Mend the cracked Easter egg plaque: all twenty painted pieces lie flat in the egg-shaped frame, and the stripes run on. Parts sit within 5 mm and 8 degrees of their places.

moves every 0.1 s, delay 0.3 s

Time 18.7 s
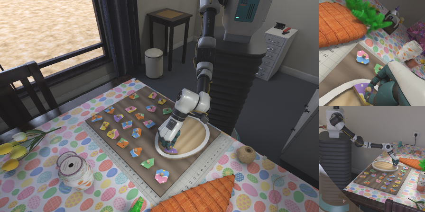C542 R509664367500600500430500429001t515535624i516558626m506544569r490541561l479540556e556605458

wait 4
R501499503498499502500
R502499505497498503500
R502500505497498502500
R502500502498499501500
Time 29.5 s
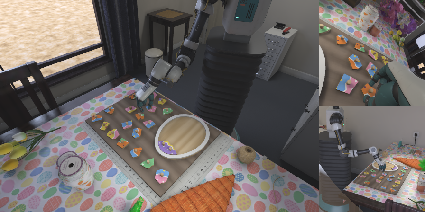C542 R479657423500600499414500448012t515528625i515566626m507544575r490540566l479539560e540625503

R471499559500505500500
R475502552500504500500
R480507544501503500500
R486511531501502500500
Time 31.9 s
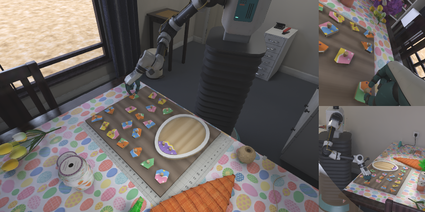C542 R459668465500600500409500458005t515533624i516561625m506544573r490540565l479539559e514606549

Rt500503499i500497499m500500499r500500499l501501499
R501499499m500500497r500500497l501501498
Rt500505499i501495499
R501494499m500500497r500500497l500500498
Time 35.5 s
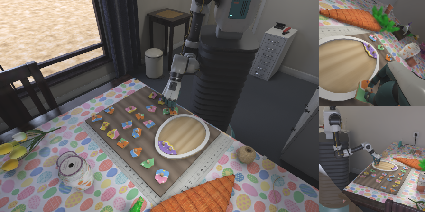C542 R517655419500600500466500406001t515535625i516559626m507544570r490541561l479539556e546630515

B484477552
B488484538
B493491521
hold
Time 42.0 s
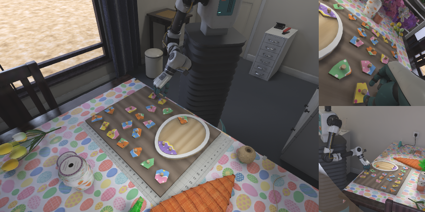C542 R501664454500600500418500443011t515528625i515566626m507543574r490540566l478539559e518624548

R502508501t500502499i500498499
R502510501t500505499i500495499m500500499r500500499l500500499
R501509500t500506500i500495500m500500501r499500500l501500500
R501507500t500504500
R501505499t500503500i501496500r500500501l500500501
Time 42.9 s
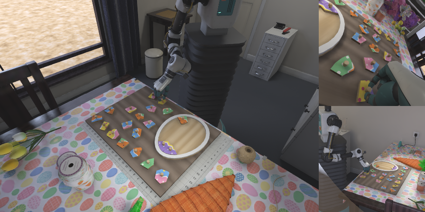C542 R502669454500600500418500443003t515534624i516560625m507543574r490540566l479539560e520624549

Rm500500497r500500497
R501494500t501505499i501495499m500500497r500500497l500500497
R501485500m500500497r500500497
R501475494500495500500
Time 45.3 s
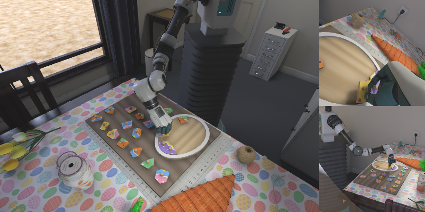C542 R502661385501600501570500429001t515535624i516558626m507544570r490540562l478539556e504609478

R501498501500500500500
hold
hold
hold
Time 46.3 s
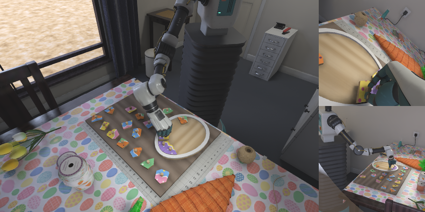C542 R502664385500600500572500430001t515535624i516558626m507544570r490540562l478539556e506608476

hold
R501499499500501500500
R501501498499502500500
R502503499499502500500
R501504500
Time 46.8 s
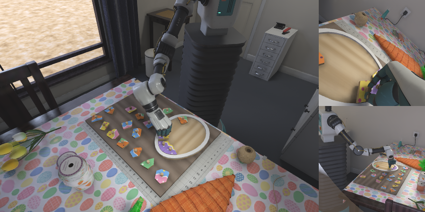C542 R502664385500600500572500430001t515535624i516558626m507544570r490540562l478539556e505608476

R499503500
R498502499t501503499i500497499m500500499l500500499
R499502500t500501500i500499500m500500499l500500499
R500501500t500499500i500501500m500500501l500500501
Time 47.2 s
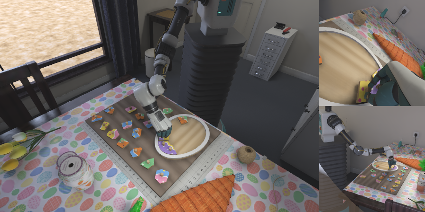C542 R502665385500600500570499429001t515535624i516558626m507544570r490540562l478539556e506608476

R501500501t500497500i500503500m500500501l500500501
Rt500495500i500505500
Rt500494500i499506500m500500502r500500502l501500501
Rt500496500l501500502
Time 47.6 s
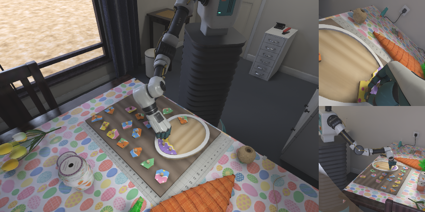C542 R502667384500600500570499429002t515534625i516559626m507544570r490540562l478539556e507607475

Rm499500502r500500502
R501493502m499500502r500500502l500500502
R500484502r500500502
R491477504500504500500
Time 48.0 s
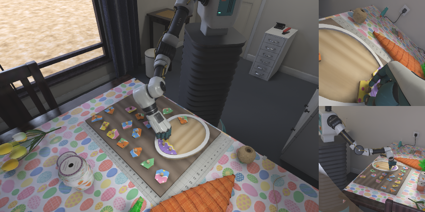C542 R502667384500600499570499429011t515528624i515565626m507544572r490540563l479539558e507607474

R477475507500511500500
R462480512500518500500
R450488516500524500500
R444494517500527500500
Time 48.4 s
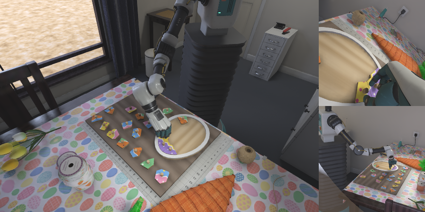C542 R501663384500600499569499428012t515528624i515566626m506544574r490540565l479539560e504607476

R442497517500528500500
R442498517500528500500
R443498518500527500500
R443498517500527500500
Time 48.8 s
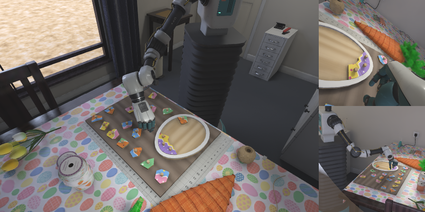C542 R482658390500600500545500410012t515528624i515566626m506544574r490540566l478539560e492606487

R442498517500528500500
R443499517500528501500
R445499517500527501500
R450502515500524500500
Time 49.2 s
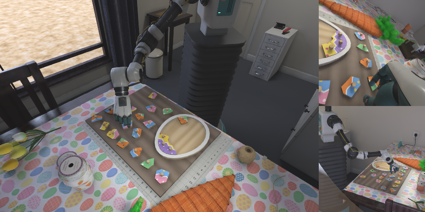C542 R459657397501600500508500400012t515528624i515566626m506544574r490540566l478539560e482601496

R458507513500520500500
R470512509501515501500
R484515506501509501500
R494511503500504501500
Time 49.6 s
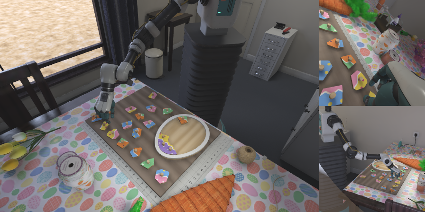C542 R436658403501600500472500404012t515528624i515566626m506544574r490540566l478539560e477598499

R499505502
hold
R502498501500500500500
R502498501
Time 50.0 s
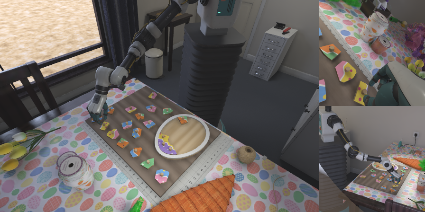C542 R427664406500600500458500409012t515528624i515566626m506544574r490540566l478539560e480599495

hold
R502502501
R502507501t500501500i500498500
R502509501t500504499i500495499m500500499r500500499l500500499
R501508501t500505500i501494500m500500501r500500501l501500500
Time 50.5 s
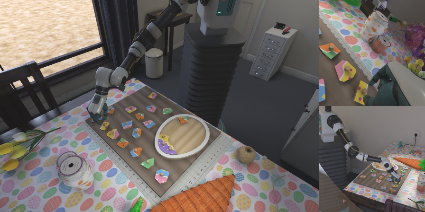C542 R427664406500600500457500409012t515528624i515566626m506544574r490540566l478539560e480599495

R501505501i501494500m500500501
R501503501t499503500i500495500r500500501
R502500501t499504500i500494500
Rt500504500i500494500
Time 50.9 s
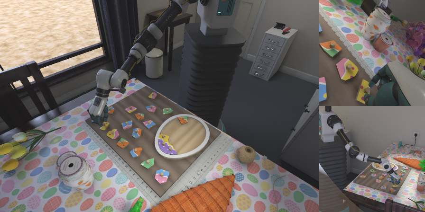C542 R427668406500600500458500409007t515531624i516562625m506544573r490540565l479539559e482600493

Rt501502500i501497499m500500499r500500499
Rt501502499i501496498m500500497r500500498l500500498
Rr500500497
Rt500503499m500500497l500500498
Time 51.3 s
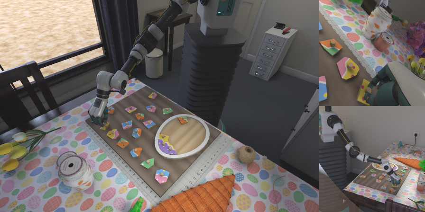C542 R427669406500600500458500409002t514534625i516558627m506544574r490540566l479539560e483600492

Ri500497499m500500498r500501498l500500498
hold
hold
R502488501
R505477500
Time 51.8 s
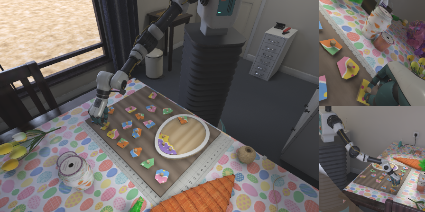C542 R427669406500600500458500409002t515533624i516557626m506544571r490541563l479539557e483600492

R515467495500498500500
R530466490500495500500
R547473483500492500500
R558484479500490500500
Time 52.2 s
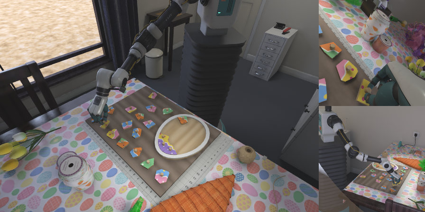C542 R428664406500600500458500409002t515533624i516557626m506544570r491541562l479539556e481599494

R564493476500488500500
R565497475500488500500
R565498475500488500500
R565499475500489499500
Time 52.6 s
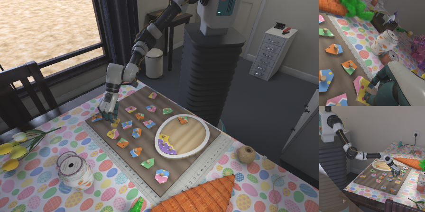C542 R447656398500600500468500405002t515533624i516557626m506544570r491541562l479539556e480601498

R565498475500488499500
R565498476500488499500
R565498476500488500500
R565499476500489500500
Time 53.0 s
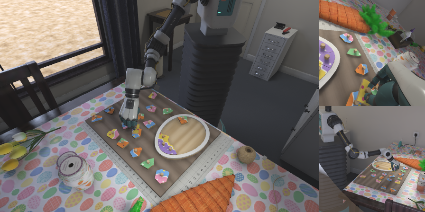C542 R472656388500600500484500401002t515533624i516557626m506544570r491541562l479539556e493609491

R563499476500489500500
R560501477499489500500
R551507481499491500500
R540514486500493500500
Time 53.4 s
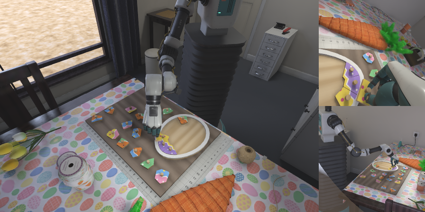C542 R498656377500600500500500400002t515533624i516557626m506544570r491541562l479539556e510613481

R525517492500496500500
R512516497
R503510500
hold
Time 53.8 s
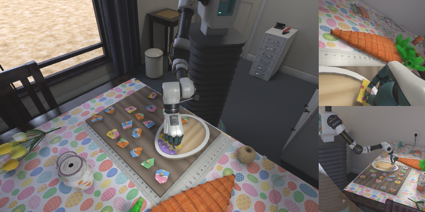C542 R517660369500600501512501401002t515533624i516557626m506544570r491541562l479539556e525612472

R500498501
hold
hold
hold
hold
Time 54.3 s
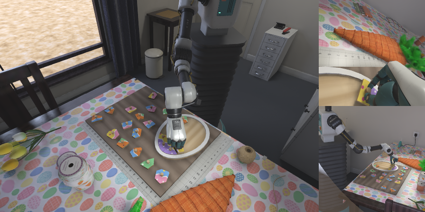C542 R518664369500600500513500401002t515533624i516557626m506544570r491541562l479539556e528612471

R500498501
hold
R500498501
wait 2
R501499501502499500500
R500501501503499500500
R500502500503499500500t501504499i500498499m500500499r499500499l500501499
R500504501
R501503500
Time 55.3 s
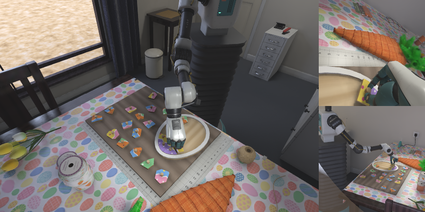C542 R518664369500600501513501401002t515533624i516557626m506544570r491541562l479539556e527612470

R500503499t501502499
R500501499t500501500i500499500
R500501500t500499500i500501500
R501500501t500497500i500503500
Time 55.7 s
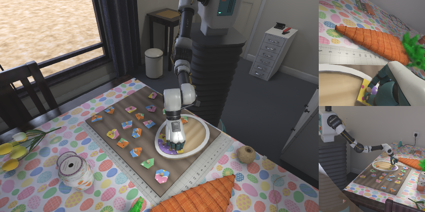C542 R518666369500600504514504401002t515534624i516557625m506544570r490541562l478540555e528610469

Rt500495500i500505500
Rt500494500i499507500m500500502r500500502l500500502
Rt500497500r500499503
Rm500500502
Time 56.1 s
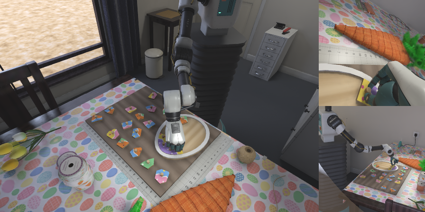C542 R517667368500600504514504401004t515532624i516558625m506544570r490541562l478540555e528609468

R500493501t500501500m500500502r500500502l500500502
R500483502m500500502r500500502
R490476506499502500500
R475475513499505500500m500500501l501499501
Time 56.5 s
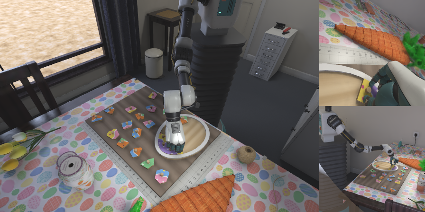C542 R518667368500600504514504401012t515527624i515565625m506544572r490540564l478540557e528609468

R458481521500509500500
R447488527500511500500
R440494530500512500500
R439497531499513500500
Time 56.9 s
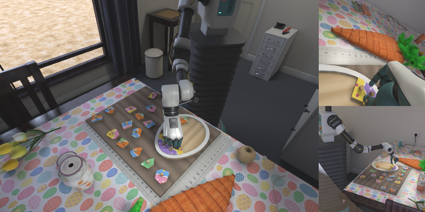C542 R513660370500600503511503401012t515528624i515565625m506544574r490540566l478540559e524611471

R439498531499513500500
R440499531500513500500
R439498530500513501500
R440498530499513501500
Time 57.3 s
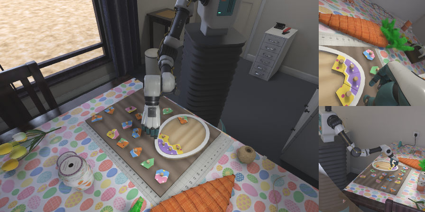C542 R490657381501600502494502400012t515528624i515565626m506544574r490540566l479539559e507613483

R439498531499513501500
R439498531500513500500
R438498531500513500500
R438498530500513501500
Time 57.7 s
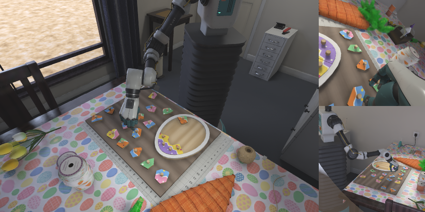C542 R466658394501600501476502403012t515528624i515565626m506544574r490540566l479539559e490609495

R440498530500512501500
R441498530499512501500
R447502527499511501500
R455507523500510501500
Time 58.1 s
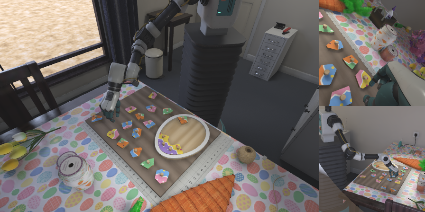C542 R441658406501600501459501409012t515528624i515565626m506544574r490540566l479539559e477599504

R468512517500507501500
R481514510500505501500
R493512505
R499505502
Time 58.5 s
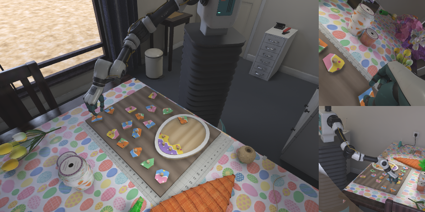C542 R419659417501600500446500416012t515528624i515565626m506544574r490540566l479539559e471593506

hold
hold
R502497501500500500500
hold
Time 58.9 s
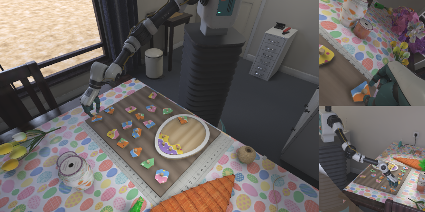C542 R414664420500600500442500418012t515528624i515565626m506544574r490540566l479539559e474595503

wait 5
R502497501
hold
hold
hold
R501502501
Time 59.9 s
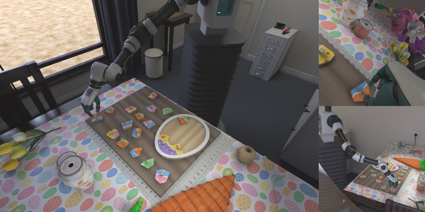C542 R414664420500600500442500418012t515528624i515565626m506544574r490540566l479539559e473595504

R502507500i500499500
R502510500t500504499i500496499m500500499r500500499l500500499
R502509501t500505500i500495500m500500501r501500500l501500500
R502506501i500495500m500500501l500500501
R502503501t500503500l500500501
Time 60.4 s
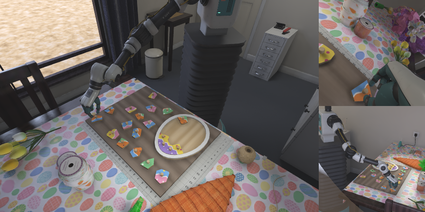C542 R414666420500600500442500418011t515528624i515565626m506544574r490540566l479539559e474595502

R502500501t500504500i501495500r499500500
Rt500504500i501495500r499500500
R502498501t500501500i500498500
Rt500502499i500496498m500500499r500500499l500500499
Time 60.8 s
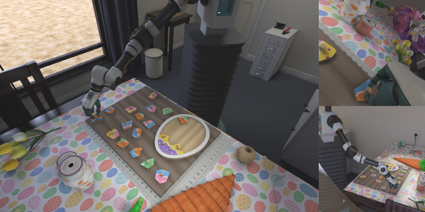C542 R414669419500600500442500418004t515533624i516560625m506544575r491540566l479539560e476597500

Rm500500497r500501498l500500498
Rt500505499i501495499r500500497l501500497
R502496501m500500497
R502488501m500500497r500501498l500501498
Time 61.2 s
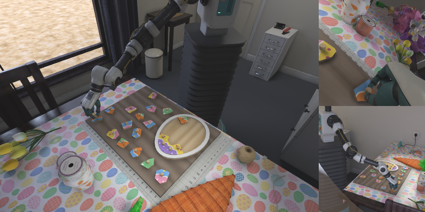C542 R414669419500600500442500418002t515534624i516558626m506544574r490540566l478539560e477597500

R504479501500501500500
R514469500500504500500
R527466500500508500500
R544473498500513500500
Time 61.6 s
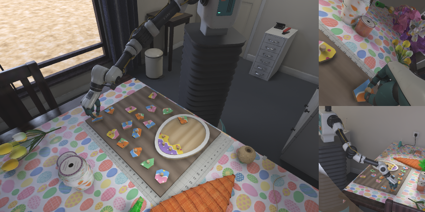C542 R414667419500600500442500418002t515534625i516558626m506544570r490541563l479540556e476597501

R556483497500516500500
R564492495500519499500
R565496495500520499500
R566499494500520499500
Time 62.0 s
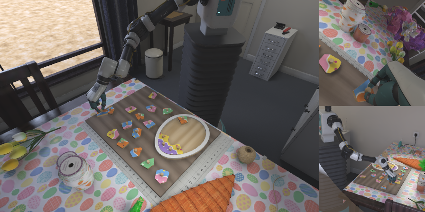C542 R426656419500600500432500427002t515534625i516558626m506544569r490541562l478540556e470592511

R567499494500520500500
R566499494500520500500
R567499494501520500500
R567499494501520499500t501505499r500500499
